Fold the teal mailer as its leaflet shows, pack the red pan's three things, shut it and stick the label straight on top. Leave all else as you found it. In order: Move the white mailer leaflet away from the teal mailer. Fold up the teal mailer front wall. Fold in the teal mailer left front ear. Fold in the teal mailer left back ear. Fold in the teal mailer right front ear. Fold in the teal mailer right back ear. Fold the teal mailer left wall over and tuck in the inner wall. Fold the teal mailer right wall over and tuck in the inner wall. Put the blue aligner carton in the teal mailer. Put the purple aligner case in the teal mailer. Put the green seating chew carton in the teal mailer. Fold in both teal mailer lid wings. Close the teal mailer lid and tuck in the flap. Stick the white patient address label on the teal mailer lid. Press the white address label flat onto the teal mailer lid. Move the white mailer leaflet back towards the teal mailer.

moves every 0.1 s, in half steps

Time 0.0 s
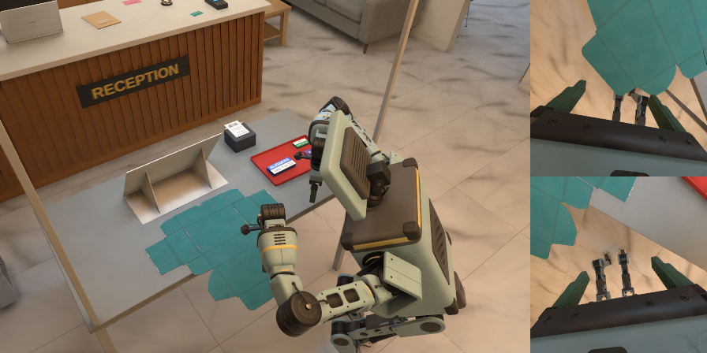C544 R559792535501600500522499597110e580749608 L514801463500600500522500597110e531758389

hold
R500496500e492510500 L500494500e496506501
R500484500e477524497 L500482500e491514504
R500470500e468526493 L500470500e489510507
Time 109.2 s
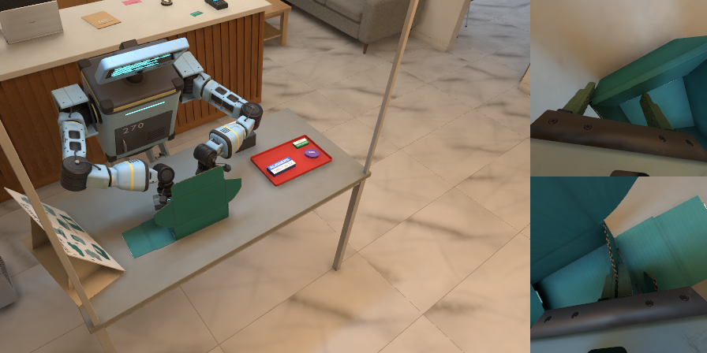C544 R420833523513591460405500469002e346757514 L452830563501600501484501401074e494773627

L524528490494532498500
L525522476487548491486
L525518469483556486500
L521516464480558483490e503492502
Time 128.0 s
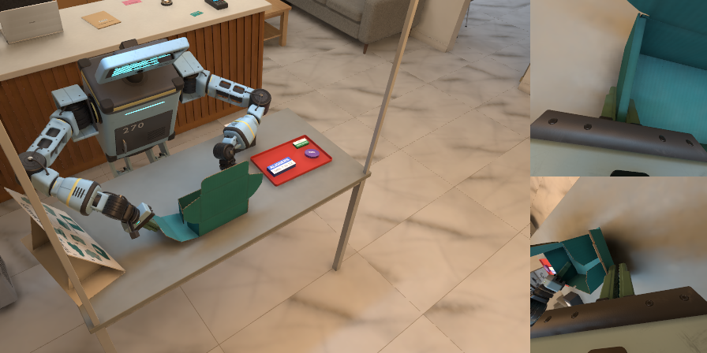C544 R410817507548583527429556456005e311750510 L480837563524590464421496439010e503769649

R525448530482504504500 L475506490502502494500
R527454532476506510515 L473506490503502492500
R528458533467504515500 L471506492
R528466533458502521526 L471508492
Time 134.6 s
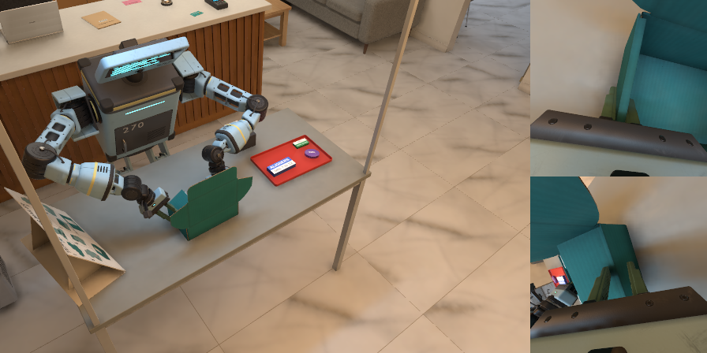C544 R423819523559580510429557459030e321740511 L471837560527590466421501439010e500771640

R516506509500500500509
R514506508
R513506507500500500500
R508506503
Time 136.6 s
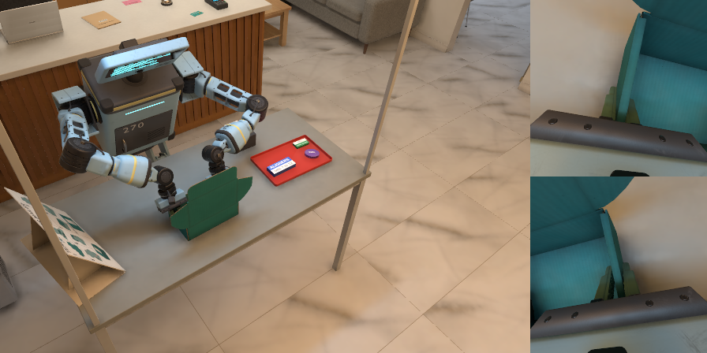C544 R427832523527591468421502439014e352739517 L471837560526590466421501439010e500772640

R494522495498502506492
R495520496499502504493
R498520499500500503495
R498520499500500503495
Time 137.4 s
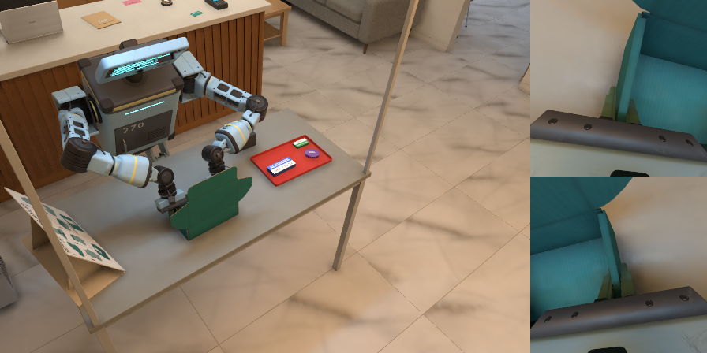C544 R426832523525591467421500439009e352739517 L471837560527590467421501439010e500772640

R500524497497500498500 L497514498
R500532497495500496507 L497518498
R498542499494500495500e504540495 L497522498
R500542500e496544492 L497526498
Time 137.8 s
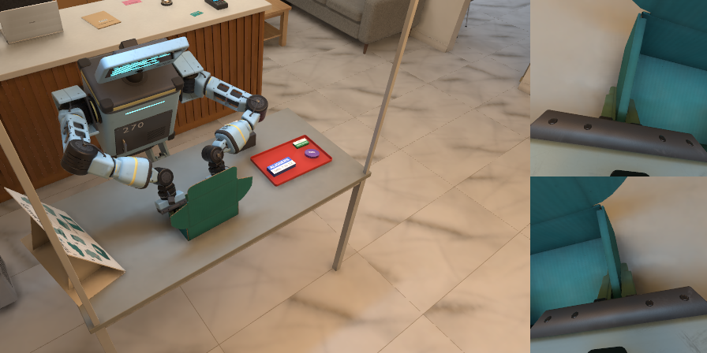C544 R426834523528589464421500439009e352741517 L471837560527590467421501439010e500772640

R500540500498500499507e497544493 L497530498
R498532499500500497500
hold
hold
hold
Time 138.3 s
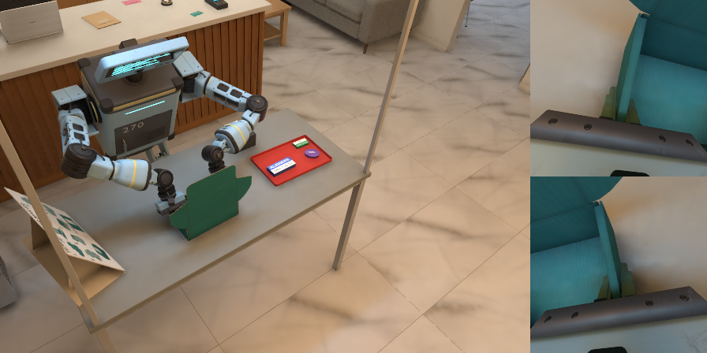C544 R426836523528589464421500439009e351745516 L471837560527590467421501439010e500772640

hold
R500526497 L497532498497500500508
R500524497497500498510 L497534498497500500510
R500522497497500498507 L497536498498500499506
R500518497 L498536499
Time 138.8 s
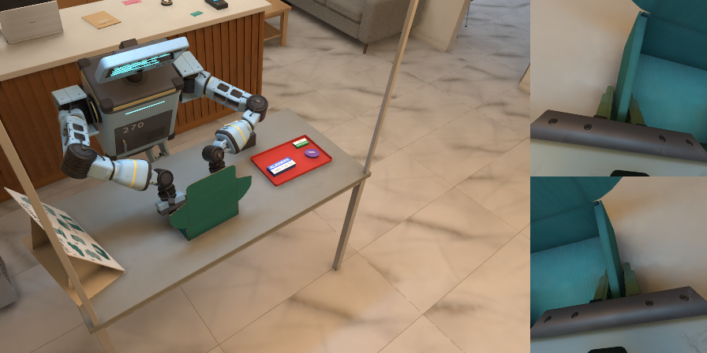C544 R426836523528589464421500439016e351745516 L471837560525591467421500439017e500772640

hold
R500518497
hold
hold
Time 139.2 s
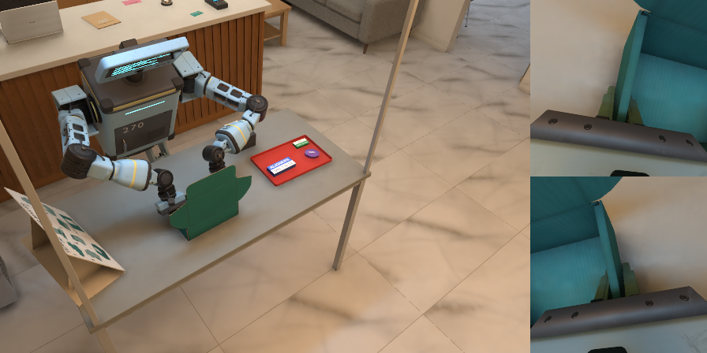C544 R426836523528589465421501439016e351745516 L471837560524591467421499439016e500772640

R498514499497500500504 L500528497498498496505
R498508499498500499508 L498520499498498496509
R500502500498500499500 L498510496497498498500
R500492500 L497500498e500494497
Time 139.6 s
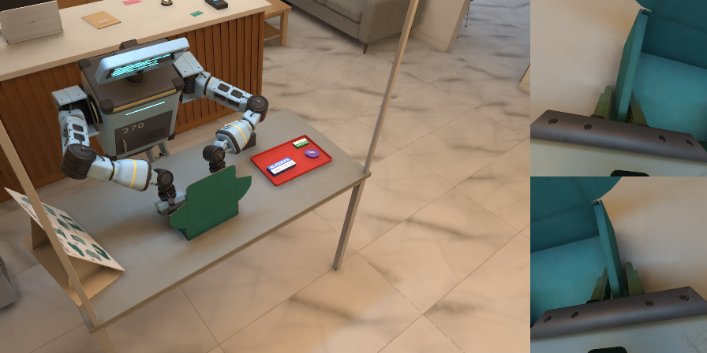C544 R426835523527590466421501439024e351745516 L470837560523592467421498439025e500772640

R500462500 L497468498
R501430498498502499504 L498436499498500496504
R500416500 L500416500
R500418500 L499418502
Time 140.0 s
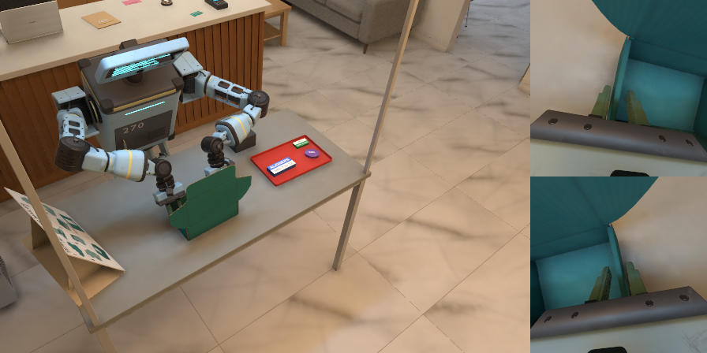C544 R426820523528589465421500439028e348736516 L470823560524591466421499439029e502766640

R502420501 L499420502e506456499
R492424501502500501504e475450507 L507426507501504498511e509454511
R446444510511502508500e448456500 L539462535508528499500
R398466518521504515503 L570504568517554497510
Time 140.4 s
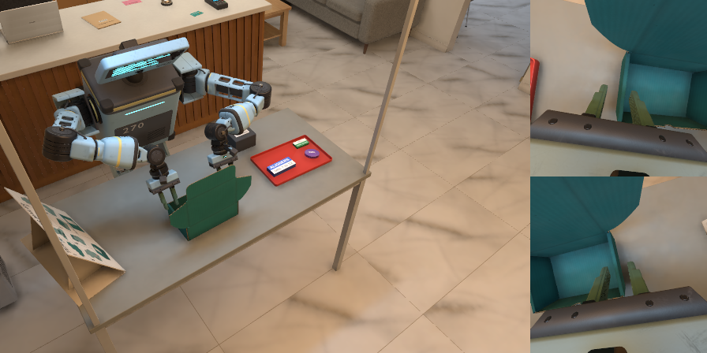C544 R418806524524592469420501440035e341726517 L476811565521592467413502451047e504757645

R378478523524504518500 L586526582520566497500
R376480521524504518500 L588526583520568497509
R376482521526504519500 L586524582520566497500
R376482521526504519505e395502506 L586524582521566495510
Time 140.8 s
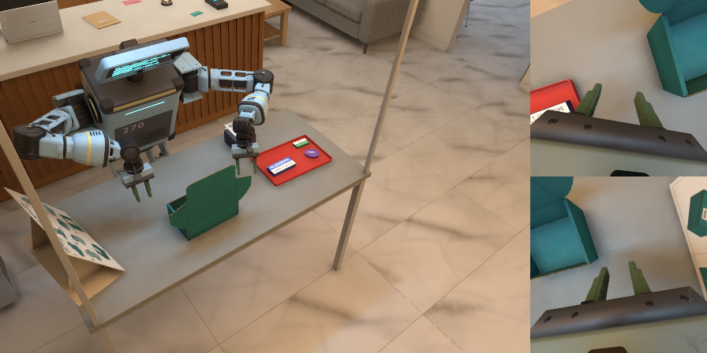C544 R392801529511598486418501442040e317724515 L495816583508596474400508499066e507757670

R378480523525504520500e396504511 L587524580521566495500
R378478523525504520500e397512517 L589522582521566495509
R414486517519502514500e428512515 L590522584521566495500
R463496507 L591524586521568495510
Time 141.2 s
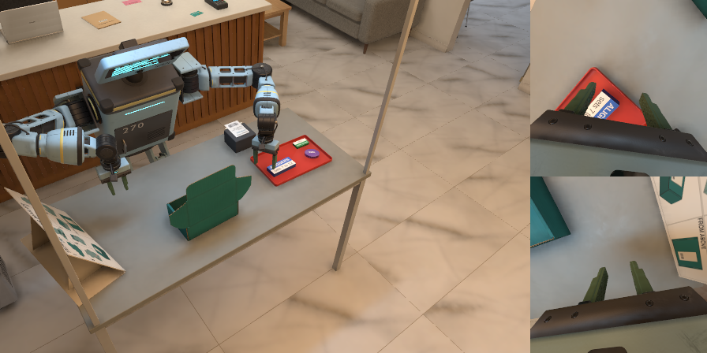C544 R371797533501600500417501444040e296726519 L514821601501599487412507548085e505756684

L594526588521570495500
L596524586521568495500e495496521
L567516561515548496500
L527506524507522497500
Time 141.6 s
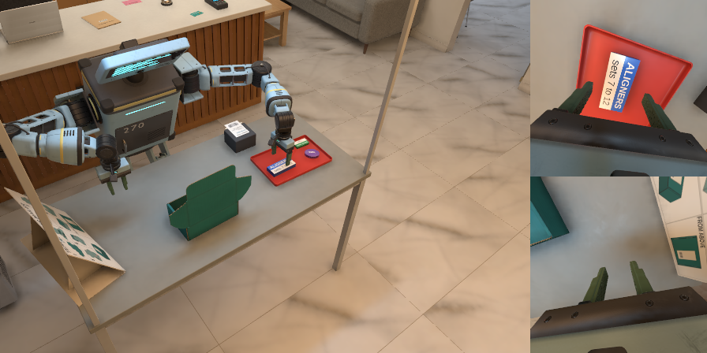C544 R371797533500600500417500444040e296726519 L531825616500600499439501579088e504756688

R498502499
hold
hold
hold
hold
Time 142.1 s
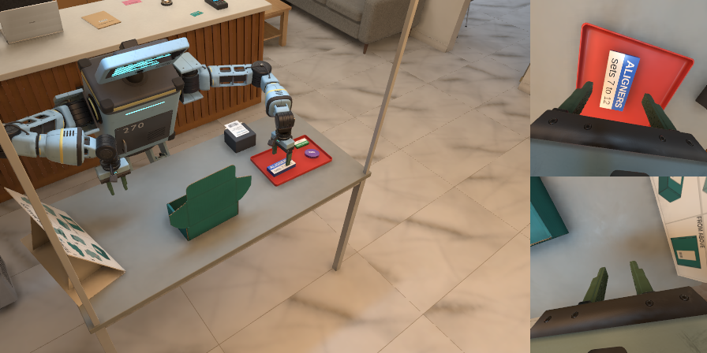C544 R371797533500600501417500444040e296726519 L531825616500600499439501580088e504756688

L497500500
hold
hold
L506528502500502500500
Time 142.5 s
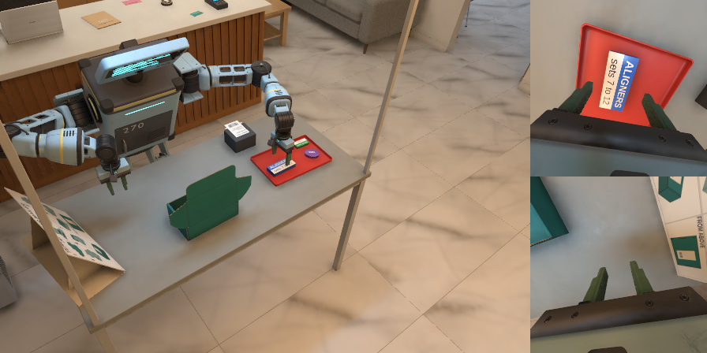C544 R371797533500600501417500444040e296726519 L530825616500600499439501580088e504756688

L510554503
L507564500
L504556498
L501538498500500500500
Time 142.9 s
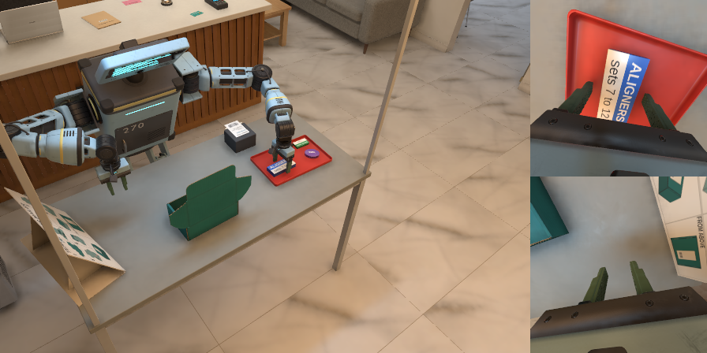C544 R371797533500600501417500444040e296726519 L532838617500600500440500580088e504760686

L500520500
hold
L500502500
L500500500500500500496
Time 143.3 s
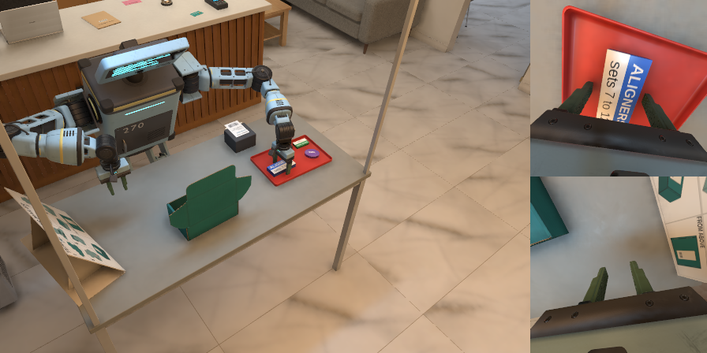C544 R371797533500600501417500444040e296726519 L532839617500600500440500580086e504760685

hold
L500500500500500500496
hold
L500500500500500500496
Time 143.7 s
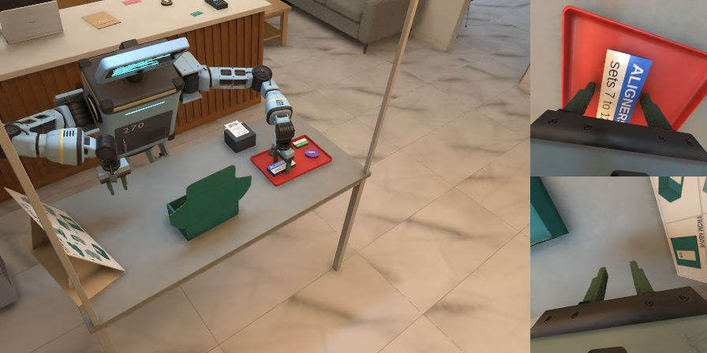C544 R371797533500600501417500444040e296726519 L532839617500600500440500580076e504760685

hold
L500500500500500500496
hold
L500500500500500500496
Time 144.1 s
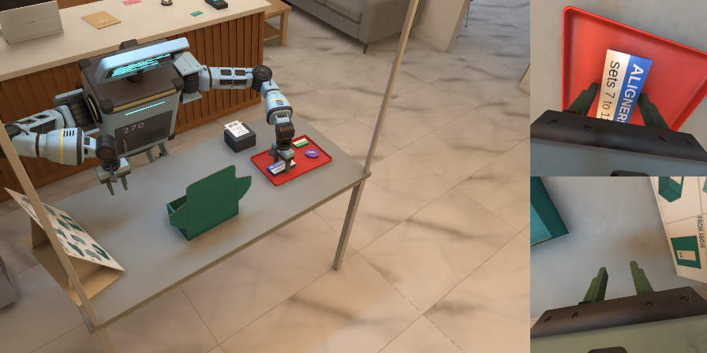C544 R371797533500600501417500444040e296726519 L532839617500600500440500580068e504760685

hold
L500500500500500500496
hold
L500500500500500500496
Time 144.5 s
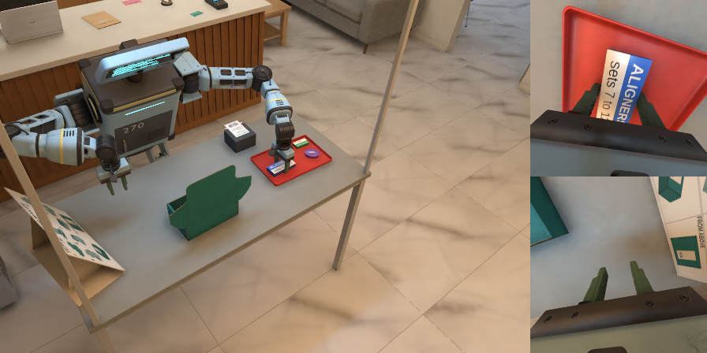C544 R371797533500600501417500444040e296726519 L532839617500600500440500580060e504760685

hold
L500500500500500500496
hold
L500500500500500500496
hold
L500500500500500500496
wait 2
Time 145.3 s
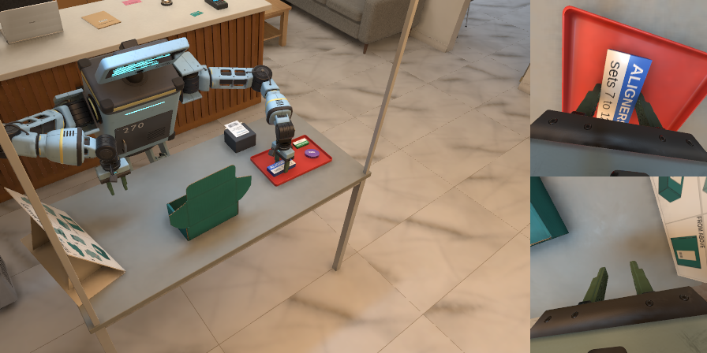C544 R371797533500600501417500444040e296726519 L532839617500600500440500580057e504760685

L500450500
L497398500
L492380497e497466518
L484394491e500470503
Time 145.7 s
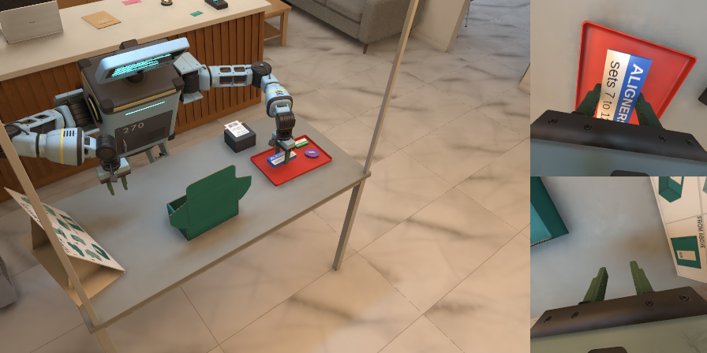C544 R371797533500600501417500444040e296726519 L531822616500600499440501580057e504756688

L470418476e503478490
L452440460
L432466444
L416486432
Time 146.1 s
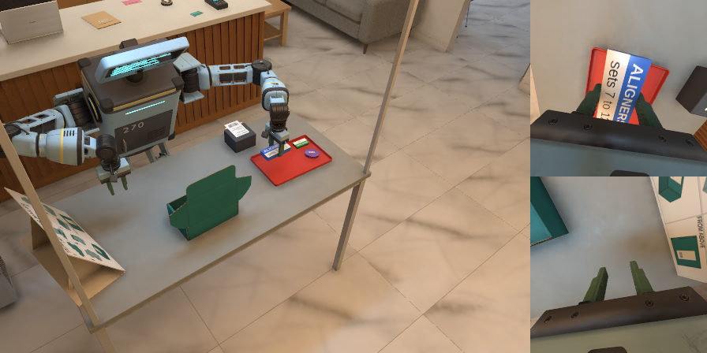C544 R371797533500600501417500444040e296726519 L521809608500600499440501580057e505752684

L408496426
L406498422e509492430
L406500422e506490420
L406498422e502494415
